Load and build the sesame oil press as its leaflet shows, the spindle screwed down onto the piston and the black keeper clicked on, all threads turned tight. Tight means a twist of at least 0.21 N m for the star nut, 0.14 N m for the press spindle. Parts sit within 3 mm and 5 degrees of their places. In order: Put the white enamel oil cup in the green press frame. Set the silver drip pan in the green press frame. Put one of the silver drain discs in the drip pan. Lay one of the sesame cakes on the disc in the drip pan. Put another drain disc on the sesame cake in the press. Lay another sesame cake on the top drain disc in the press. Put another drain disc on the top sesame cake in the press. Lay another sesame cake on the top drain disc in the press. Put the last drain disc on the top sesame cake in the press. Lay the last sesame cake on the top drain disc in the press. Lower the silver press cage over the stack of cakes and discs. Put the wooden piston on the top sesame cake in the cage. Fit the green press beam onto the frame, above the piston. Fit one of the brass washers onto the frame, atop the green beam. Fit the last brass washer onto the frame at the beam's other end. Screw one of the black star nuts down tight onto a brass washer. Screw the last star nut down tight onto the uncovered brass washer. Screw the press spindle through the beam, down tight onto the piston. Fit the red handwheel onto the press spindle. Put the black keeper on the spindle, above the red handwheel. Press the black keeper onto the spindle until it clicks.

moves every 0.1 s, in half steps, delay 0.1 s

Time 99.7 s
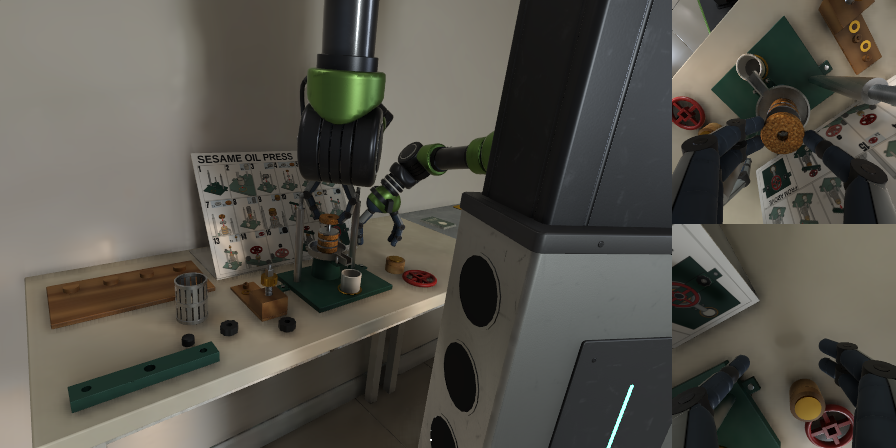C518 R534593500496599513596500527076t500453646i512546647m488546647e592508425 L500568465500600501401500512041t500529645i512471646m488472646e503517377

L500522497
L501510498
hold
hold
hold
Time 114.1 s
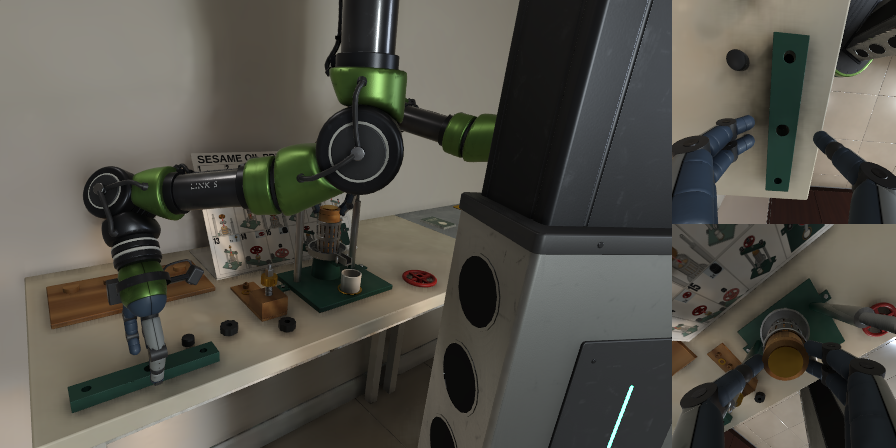C518 R500563464501600501599499514041t500471645i512529647m488529647e585511412 L438598370501600500561500421064t500541645i512460647m488460647e509516372

R504512498
hold
hold
hold
R501500498t500507499i500493499m500493499 L500510500499500502500t500496501i500504500m500504500
Rt500502500i500498500m500498500 L499522502t500488501i500512500m500512500
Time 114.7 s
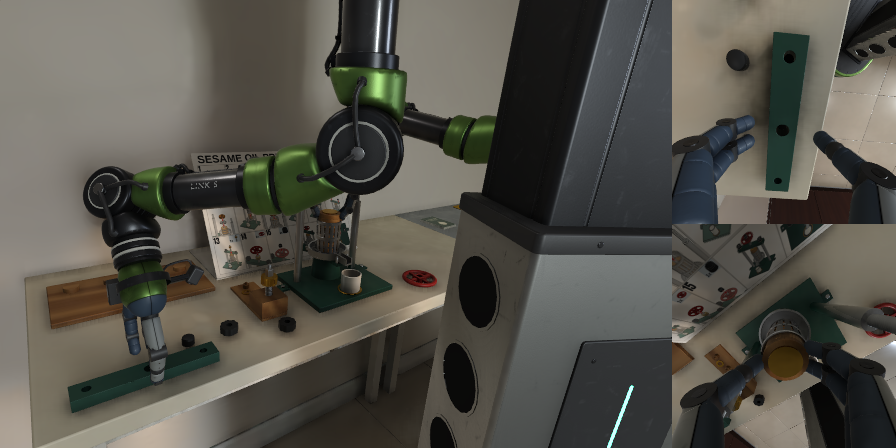C518 R500565464501600501599499514041t500471645i512529647m488529647e585511412 L438598370501600500561500421064t500541645i512460647m488460647e509516372

R501500498t500499500i500501500m500501500 L499528502t500488500i500512500m500512500
R501496498t500498500i500502500m500502500 L500526500t500488500i500512500m500512500
R503482497t500497500i500503500m500504500 L501518498t500488500i500512500m500512500
R507464498t500496500i500504500m500505500 Lt500491498i500507499m500506499
R520454498500502500500t500488500i500511500m500511500 Lt500499500m500503500
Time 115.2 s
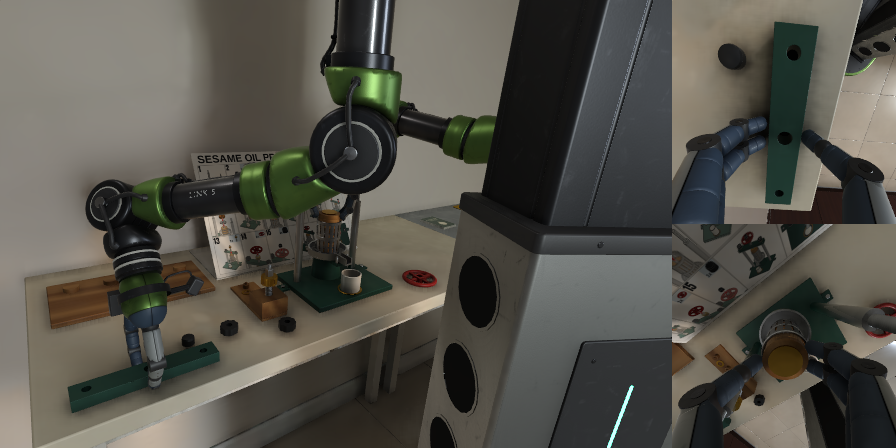C518 R500564464501600501599499514046t500468645i512532647m488531647e585511412 L438603371500600500561500421034t500526646i512475647m488475647e507516372

R543454499500504500500t500481500i500519500m500518500 Lt500493498i500505499m500505499
R575464500500510500500t500475501i500525500m500524500 Lt500484494i500513496m500513496
R607474500500518500500t500476500i500524499m500524499 Lt500474489i500520493m500520493
R627488504500524500500i500516499 L503498497t500471486i500523491m500523491
R636498508500528500500 L504494498t500473488
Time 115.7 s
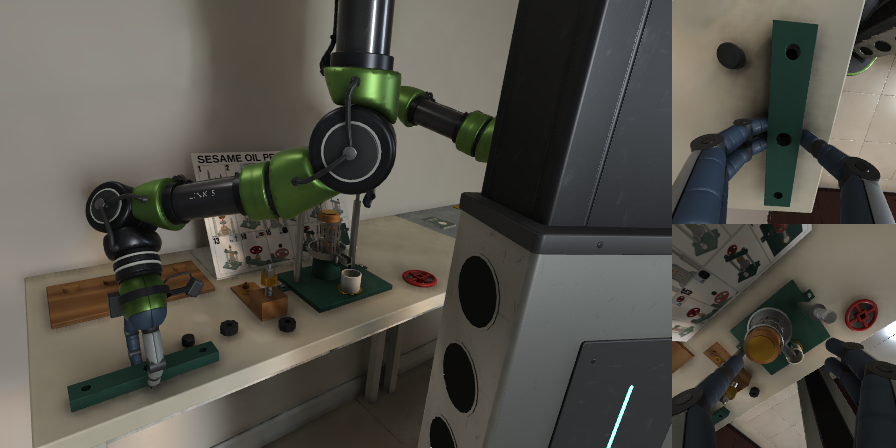C518 R508557464501600501599499510090t500446646i512553648m488553647e592513408 L438603371500600500561500421029t500523645i512477646m488477646e507516372

R634510520500528500500m500503500 L503480503t500473488m500524491
R629520532500528500500 L504462511500504500500i500524491
R617532553500528500500 L505448538500514503500
R603542570500530500500 L511442566500528503500
R589550587500530500500 L515444585501544506500
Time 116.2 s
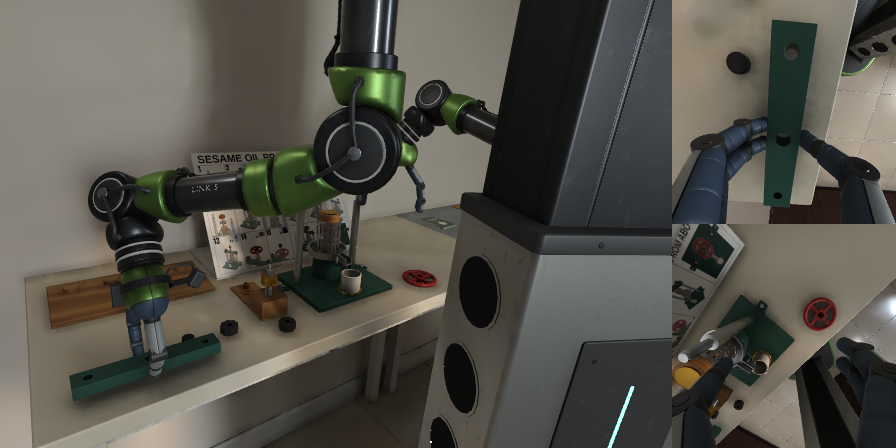C518 R538559469500600500599500488113t500434646i512565647m488565647e606516398 L438598373500600500559500419027t500522644i512477646m488477646e509516372

R579554596501530498500 L520450589501556506500
R573556600501528498500 L521456587501564506500
R572558598501528498500 L522460583501566506500
R573560597500530500500 L522462580503568505500
R573562594500530500500 L523462579503568505500
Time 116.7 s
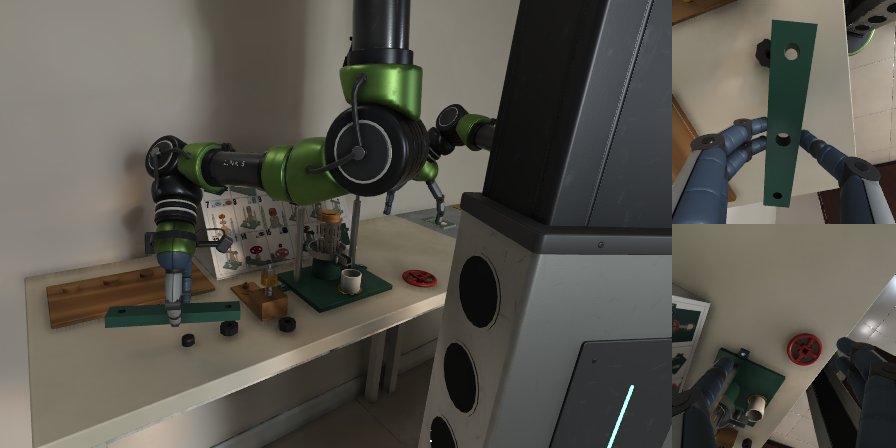C518 R555570489500600500594500467113t500434646i512565647m488565647e605516404 L442588391496600500523501403027t500522644i512477646m488477646e513516366

R571564590500526500500 L526460578502568504500
R566564583503522500500 L527458577501568506500
R553560565503516500500 L530456577501568506500
R535550542 L533454574502568504500
R519530521 L535452571500568503500
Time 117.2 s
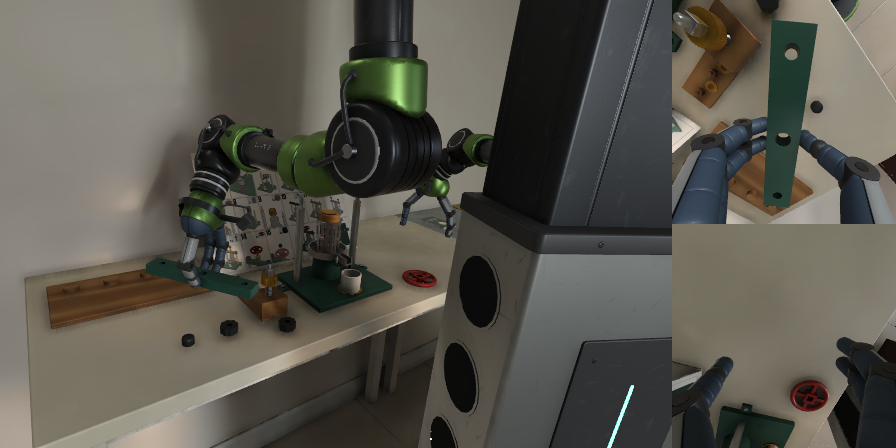C518 R569584508500600499587500450113t500434646i512565647m488565647e604513417 L447580408493600503473501404027t500522644i512477646m488477646e514515360

R508514506501502498500 L535448568500570503500
L537446565500570503500
L539444563500568503500
L543442558500568503500
L544440557497568503500
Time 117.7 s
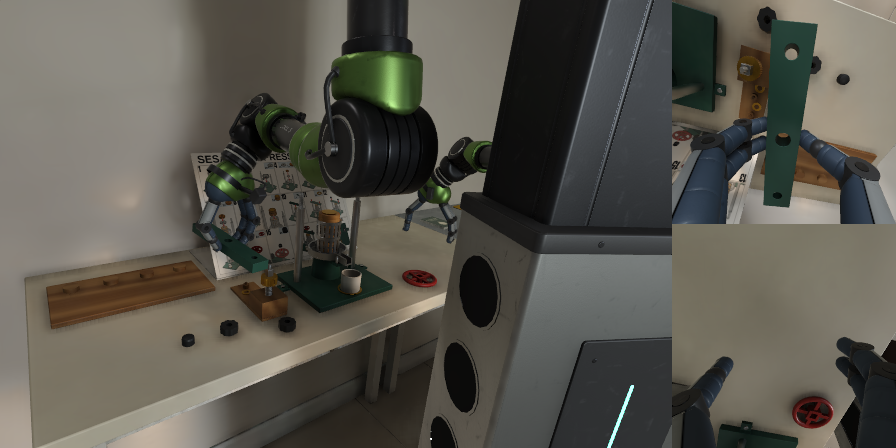C518 R571588511500600500586500448113t500434646i512565647m488565647e604512420 L454570423493600506429500429027t500522644i512477646m488477646e511515356

L546440554497568503500
L548438552497568503500
L549438551497568500500
L550438549497568500500
L553440549497568500500
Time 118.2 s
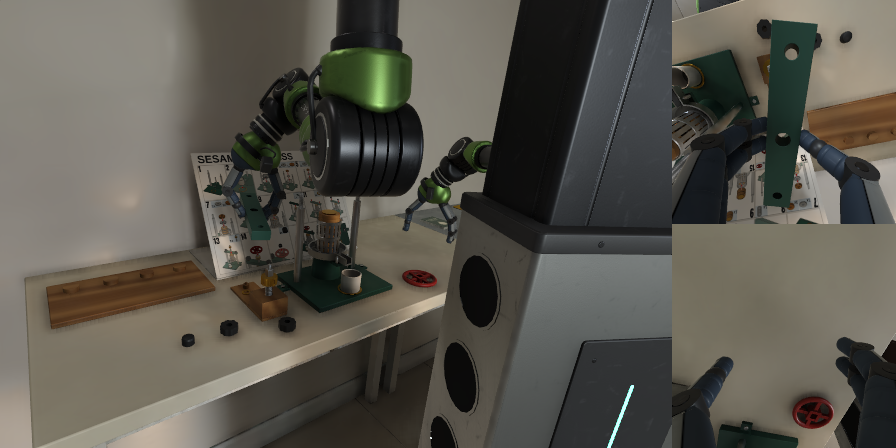C518 R571588511500600500586500448113t500434646i512565647m488565647e604512420 L464557435495600507404497472027t500522644i512477646m488477646e507515354

L554442547496568502500
L559444548494568501500
L560446547494568501500
L564452548496568499500
L566458549496568499500
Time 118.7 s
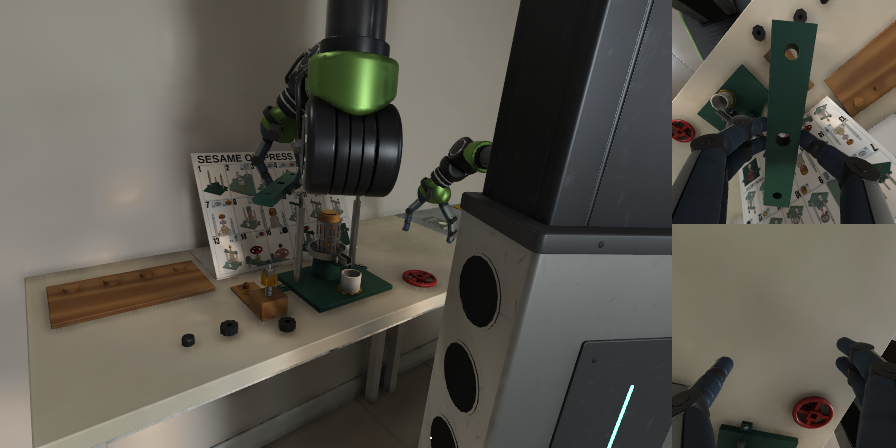C518 R571588511500600500586500448113t500434646i512565647m488565647e604512420 L476546446497600505403496522027t500522644i512477646m488477646e504515357

L570470550494568498500
L573480553493568499500
L581500556496564499500
L585518557496556499500
L571532546497540497500
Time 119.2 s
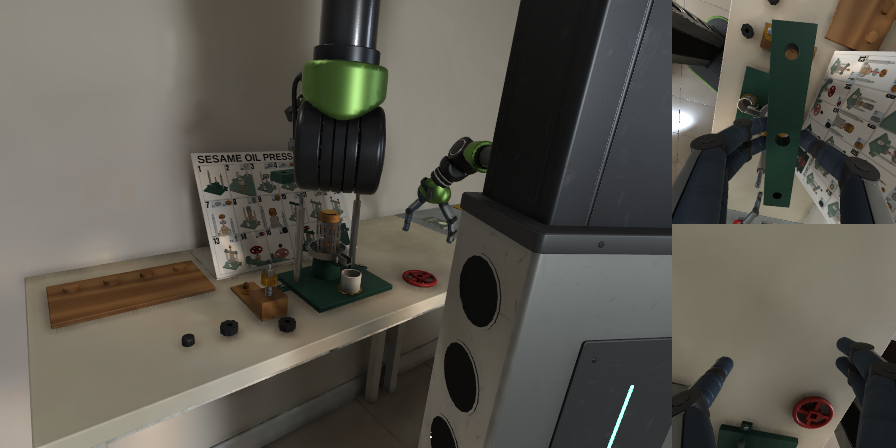C518 R571588511500600500586500448113t500434646i512565647m488565647e604512420 L491540458499600501425498566027t500522644i512477646m488477646e501516365

L550536531498522499500
L526528516t500474489m500525490
hold
hold
hold
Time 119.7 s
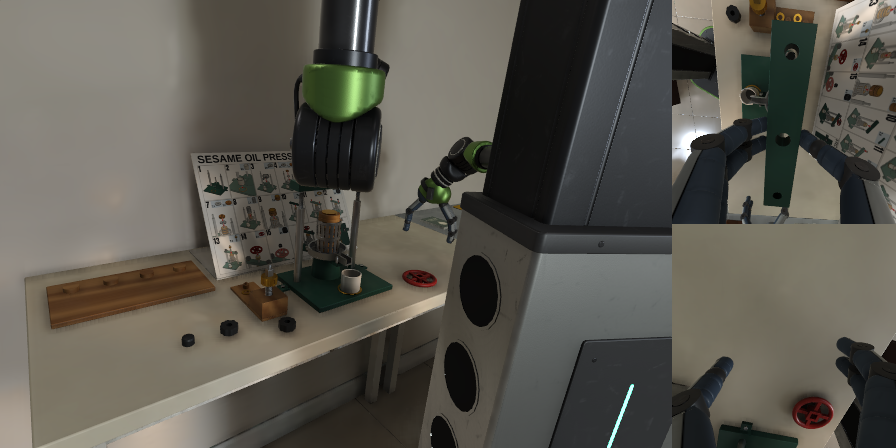C518 R571588511500600500586500448113t500434646i512565647m488565647e604512420 L501547465499600500439500579027t500522644i512477646m488477646e501517369

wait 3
R498498499
hold
L501496496500502500500
hold
hold
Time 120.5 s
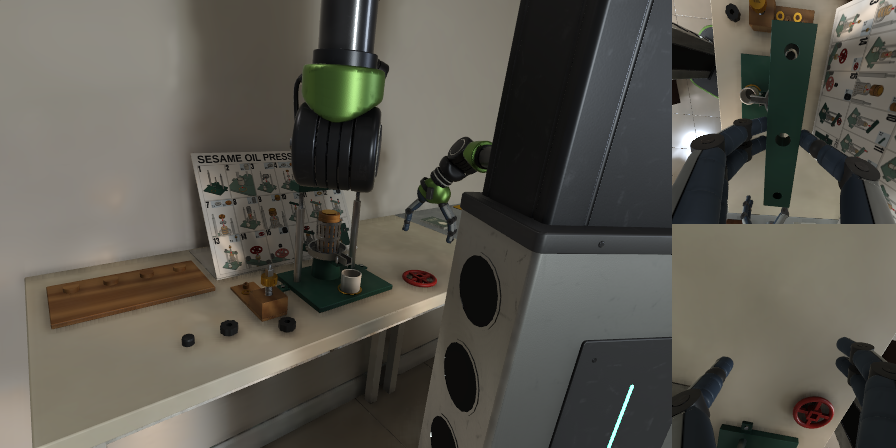C518 R571588511500600500586500448113t500434646i512565647m488565647e604512420 L501547465500600500439500579027t500522644i512477646m488477646e501517369

hold
L498502499
L498506499500500497500
L498510499
L500512497
L500512497
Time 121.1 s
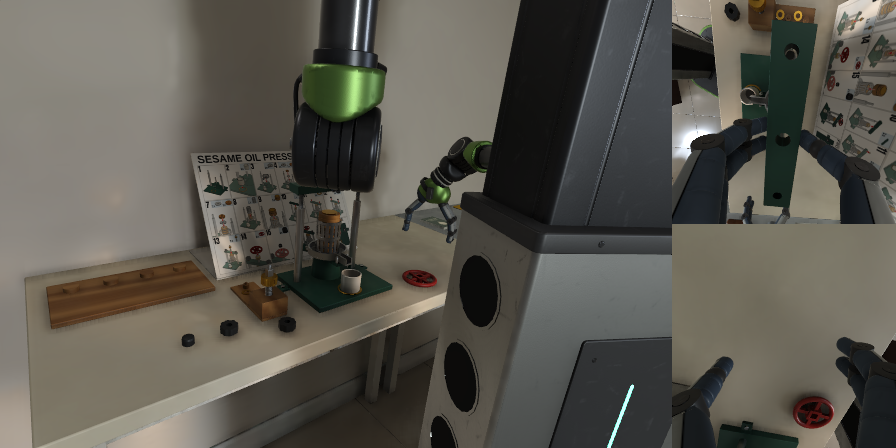C518 R571588511500600500586500448113t500434646i512565647m488565647e604512420 L500548465501600499439501579027t500522644i512477646m488477646e501517369

L500512497
hold
hold
hold
hold
L501512498
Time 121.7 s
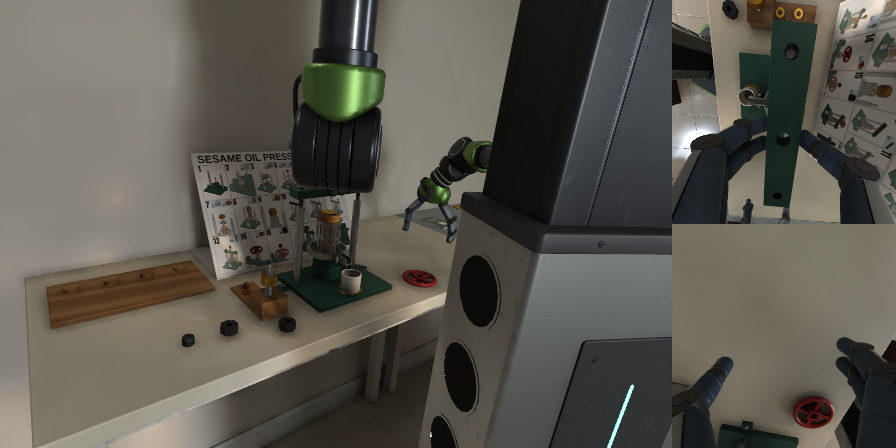C518 R571588511500600500586500448113t500434646i512565647m488565647e604512420 L500550465501600499439501579027t500522644i512477646m488477646e501516368

L501524498t500475490i500525490
L500534497
L500530497
L500520497
hold
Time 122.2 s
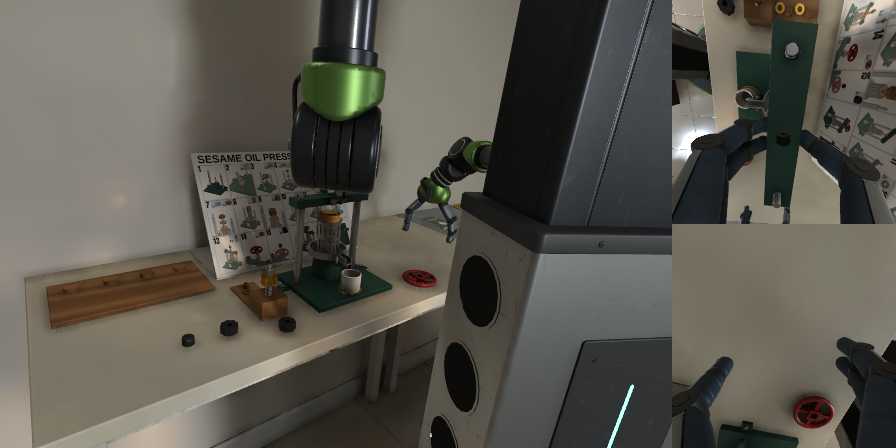C518 R571588511500600500586500448113t500434646i512565647m488565647e604512420 L500556464501600499439501579028t500522645i512478646m488478646e501516367

hold
Lt500475490i500523491m500524490
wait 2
L501500498t500487496i500512496m500512496
Lt500499500i500501500m500500501
L501502498t500501500i500499500m500499500
L501500498t500502500i500497500m500497500
L501490498t500503500i500497500m500497500
L501476498t500508500i500492500m500492500
L500466497t500510500i500491500m500491500
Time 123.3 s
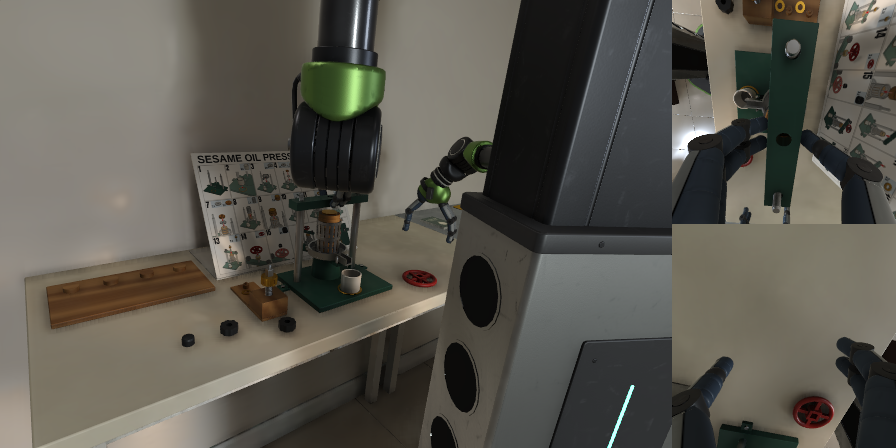C518 R571588511500600500586500448113t500434646i512565647m488565647e604512420 L500557465501600499439501579034t500526645i512475647m488475647e501516366

R501498498 L500464497t500507500i500493500m500493500
L500474497
hold
hold
Lt500501500
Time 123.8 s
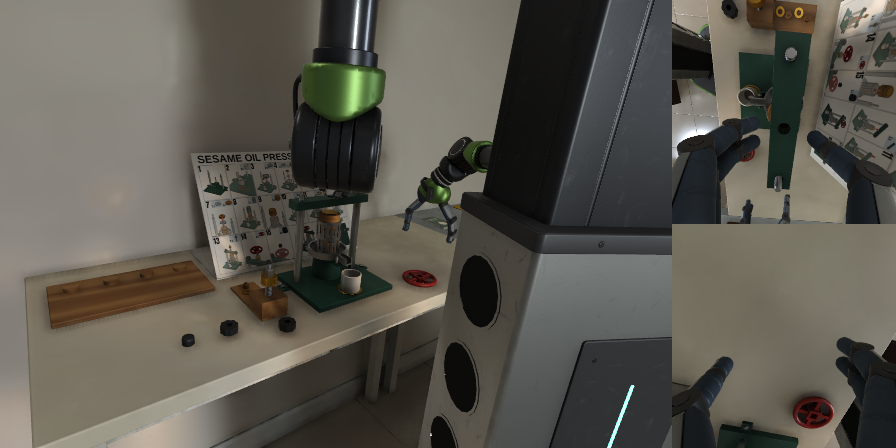C518 R571588511500600500586500448113t500434646i512565647m488565647e604512420 L500551465501600500439501579051t500534645i512466647m488467647e501516368

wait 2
Lt500502501i500498501m500498501
Lt500512503i500488502m500488502
Lt500523503i500474502m500477502
Lt500531501i500470501m500467500
Lt500528498i500472498m500470498
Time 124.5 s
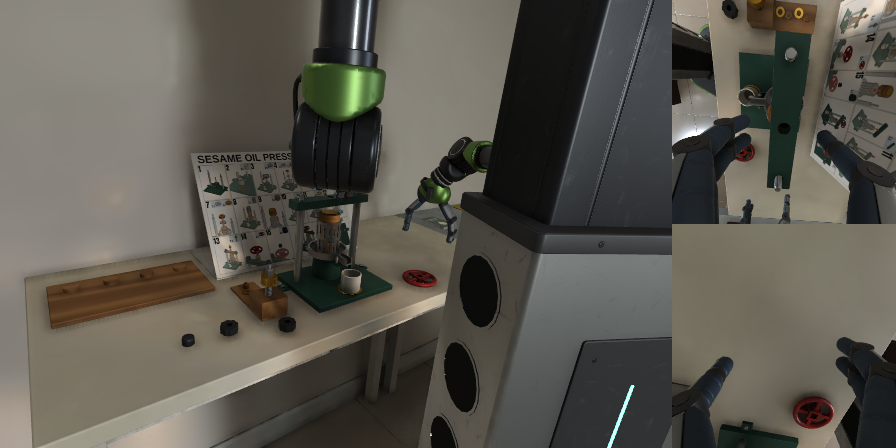C518 R571588511500600500586500448113t500434646i512565647m488565647e604512420 L500551465501600500439501579084t500551648i512449649m488451649e501516368

Lt500519497i500482497m500481497
hold
hold
hold
L493480499500494500500t500492500i500508500m500508500
L483464499504486501500t500488500i500512500m500512500
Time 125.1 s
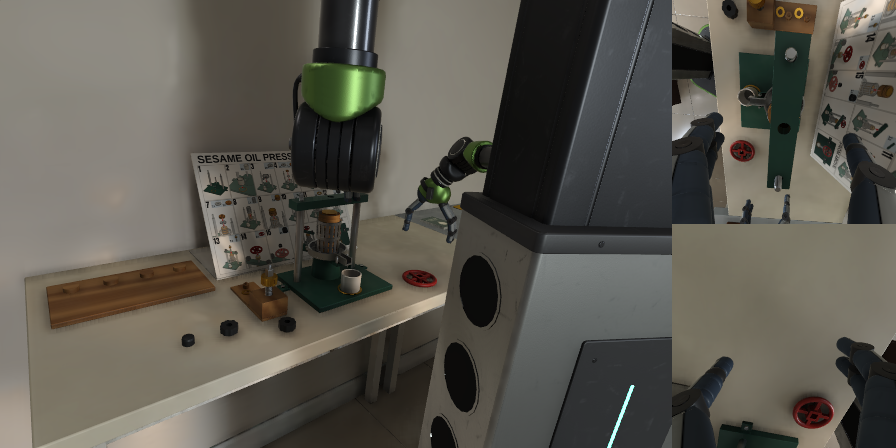C518 R571588511500600500586500448113t500434646i512565647m488565647e604512420 L500551465501600500439501579126t500575646i512426647m488426647e501516368

L465454502513468500500i500511500m500511500
L451458503518450500500t500490499i500510499m500510499
L441470506525436498500t500490500i500511500m500511500
L440480510528428497500t500489500i500511500m500511500
L443492515529424496500t500489500i500512500m500512500
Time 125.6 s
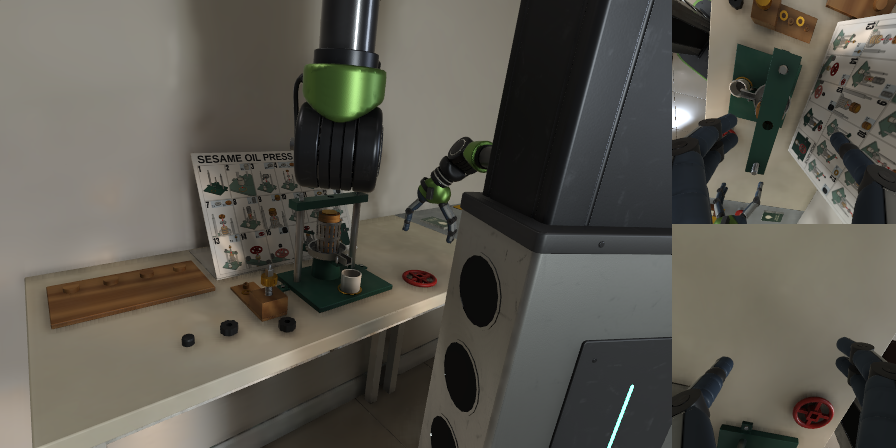C518 R571588511500600500586500448113t500434646i512565647m488565647e604512420 L493543466501600509421495561098t500559646i512443647m488443647e501516368

L445498519528422494500t500489499i500511497m500512497
L447504524528422492500t500489495i500511493m500512493
L448506525529422490500t500488489i500513486m500513486
L450510526529424487500t500487485i500512487m500511487
L451516525528424485500t500489488i500511491m500510491
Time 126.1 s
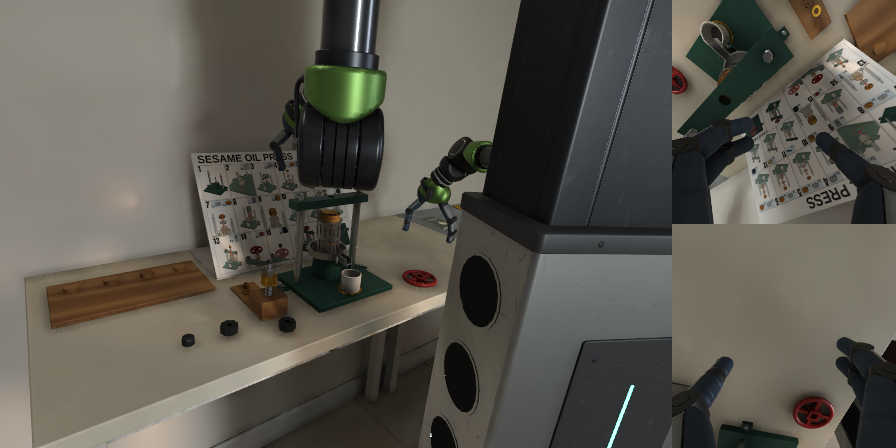C518 R571588511500600500586500448113t500434646i512565647m488565647e604512420 L481543471495596528401493508061t500541641i512462640m488463640e502517371

L451522525528424482500t500489493i500510496m500510496
L451526522528424479500t500490498i500509499m500509499
L453532516525424476500t500489499i500506499m500506499
L455538510523424475500t500495500i500505500m500505500
L459544500521424471500t500499500i500501500m500501500
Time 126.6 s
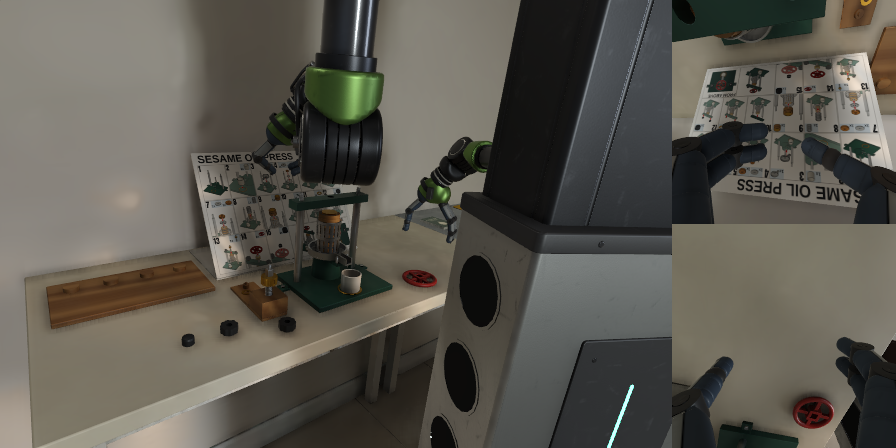C518 R571588511500600500586500448113t500434646i512565647m488565647e604512420 L470548476488590543412510453029t500524629i512477631m488477631e501517377

L462548492521426471500t500496498i500504499m500504499
L467550483518426468500t500498500i500503500m500503500
L474550476517426467500t500495498i500504499m500504499
L479550469515426466500t500501501i500500501m500500501
L484548463514426465500t500501501i500500501m500500501
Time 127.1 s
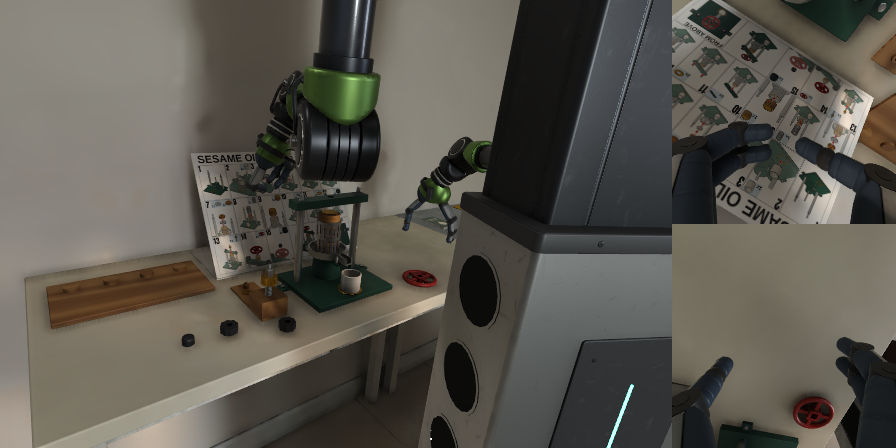C518 R571588511500600500586500448113t500434646i512565647m488565647e604512420 L462558475482586547454535419020t500519629i512482630m488482630e500516380

L488548459509426464500
L490546458508426462500
L493546458505426463500i500500499m500500499
L493544458505426463500
L494544456502426463500
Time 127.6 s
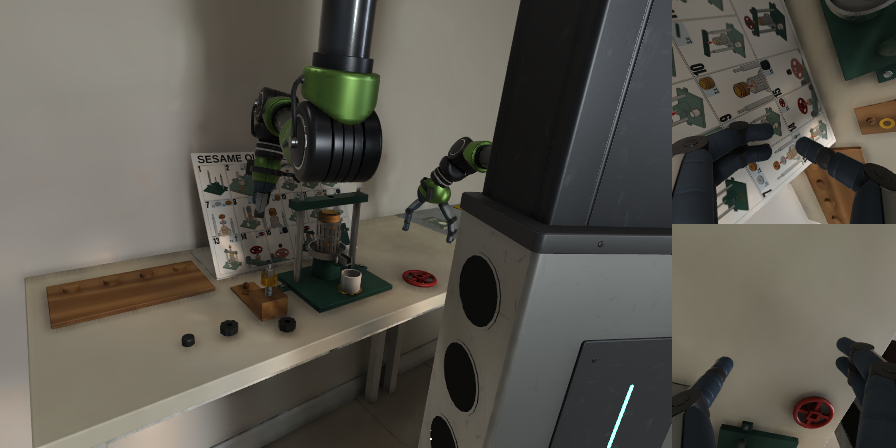C518 R571588511500600500586500448113t500434646i512565647m488565647e604512420 L459569467480588544513546412021t500520629i512481631m488481631e500516378

L496542455499426463500
L497542456495426465500
L497542456492426465500
L497542456491426467500
L497540456490424468500
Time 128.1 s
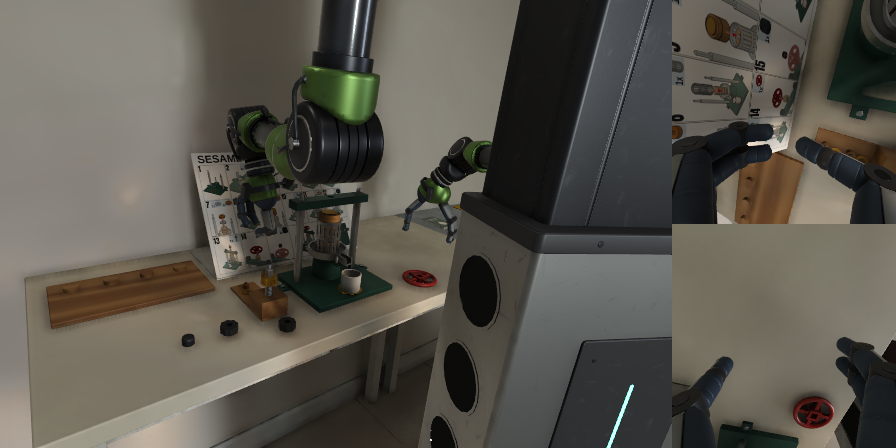C518 R571588511500600500586500448113t500434646i512565647m488565647e604512420 L458578458483593532568535435021t500520629i512482630m488481630e500517377

L499540457487424469500
L500540456485424472500
L499540457483424473500
L499540457481424476500
L500544456481426479500
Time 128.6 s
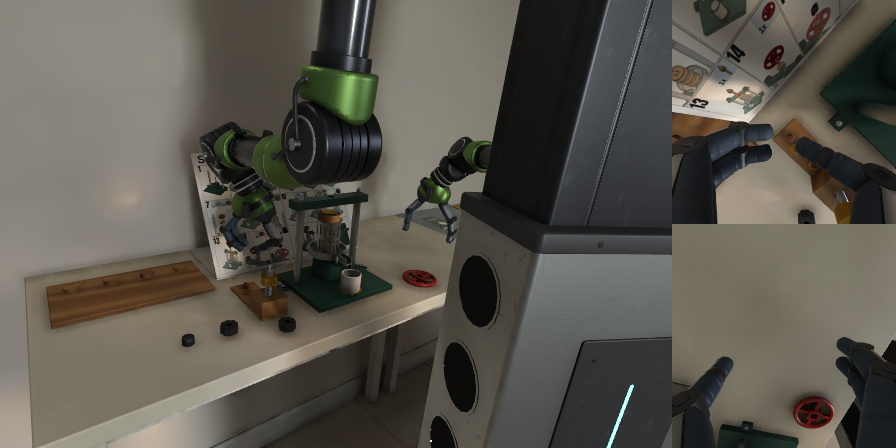C518 R571588511500600500586500448113t500434646i512565647m488565647e604512420 L458588449491598515597512481021t500520629i512481630m488481630e499517377

L501548454481434482500
L503552456486452489500
L503548461491470492500
L503532474494484498500
hold
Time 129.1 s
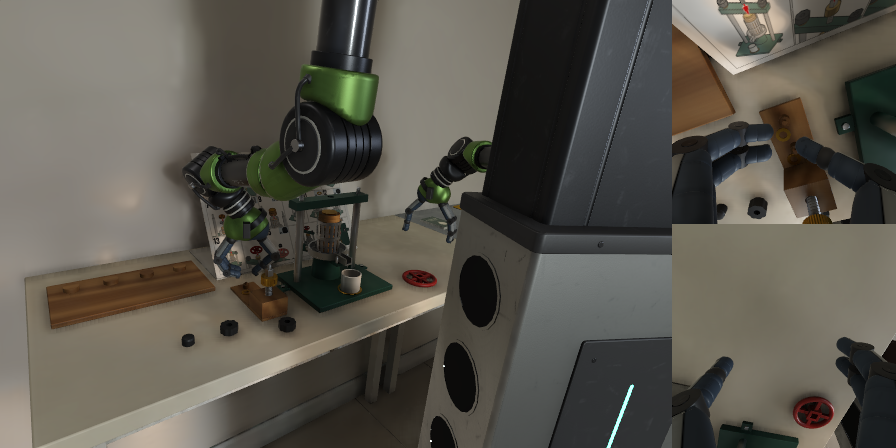C518 R571588511500600500586500448113t500434646i512565647m488565647e604512420 L458598440500600501597500523021t500520629i512481630m488481630e499517376

L501504496
hold
hold
hold
L498508499
L498518499
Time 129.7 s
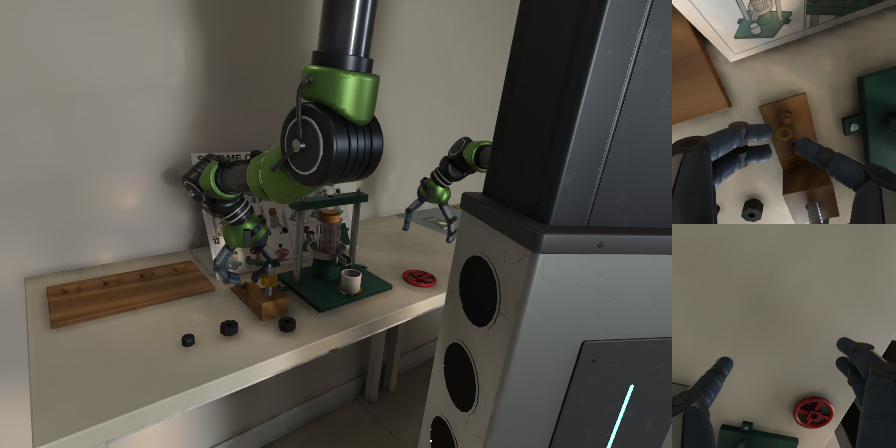C518 R571588511500600500586500448113t500434646i512565647m488565647e604512420 L458600438500600500596500526021t500520629i512481630m488481630e499517375

L498524499
L501524498503502500500
L500520500
L501518498
L501512498500500500500
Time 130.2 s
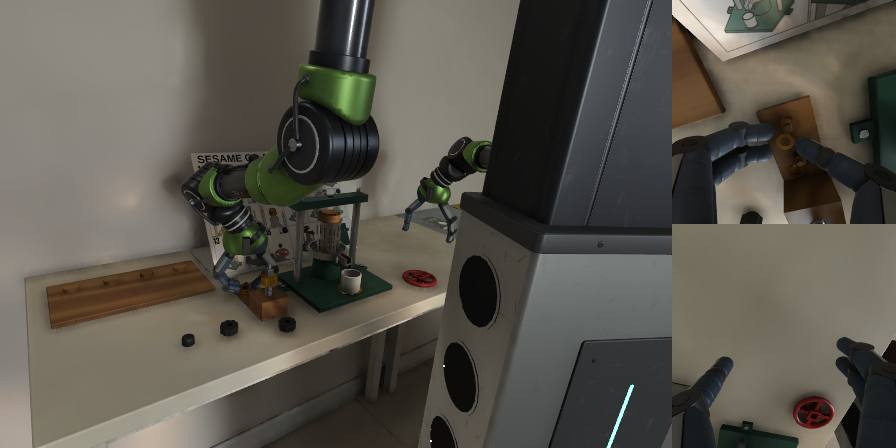C518 R571588511500600500586500448113t500434646i512565647m488565647e604512420 L458605438500600501597500526021t500520629i512481630m488481630e498516377

hold
Lt500500501
hold
hold
L500502497t500496501i500505500m500504500
hold
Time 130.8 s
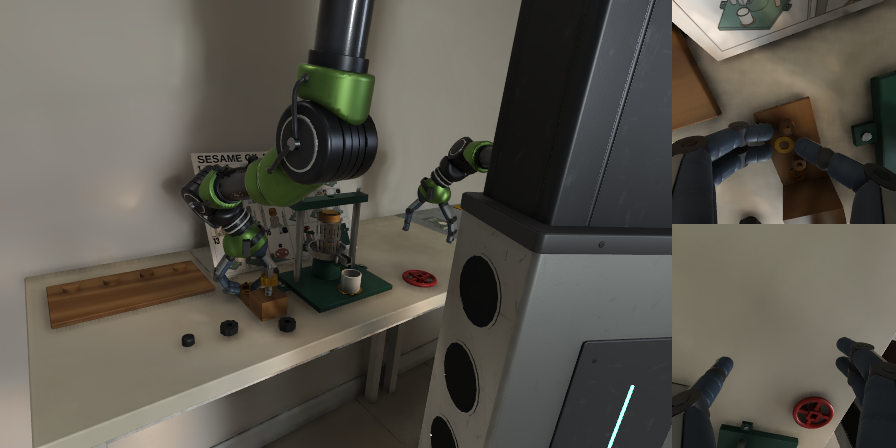C518 R571588511500600500586500448113t500434646i512565647m488565647e604512420 L458606438501600501597499526020t500519628i512482630m488481630e497516377

Lm500504500
Lt500496501i500505500m500505500
Lt500496501i500499500
Lt500501501i500501500m500499500
Lt500500499i500502499m500500499
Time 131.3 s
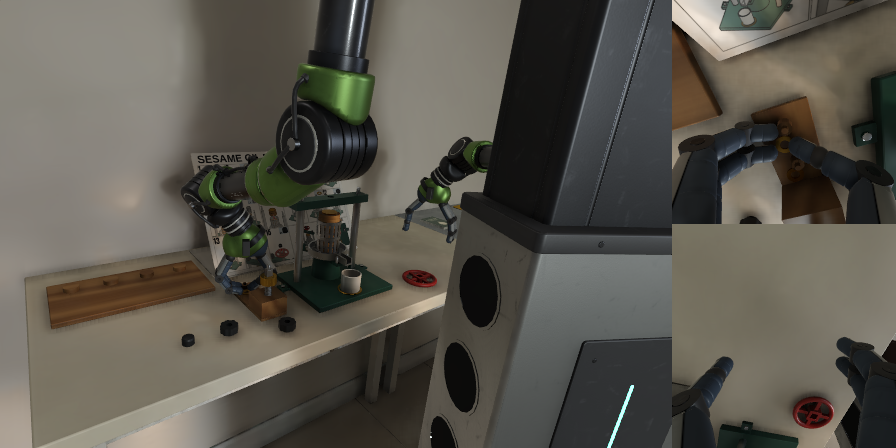C518 R571588511500600500586500448113t500434646i512565647m488565647e604512420 L458606438500600501597499526010t500513629i512486631m488487631e497516377

Lt500499499m500501499
hold
L501500498i500503499m500502500
hold
Lm500502499
L501498498t500498499
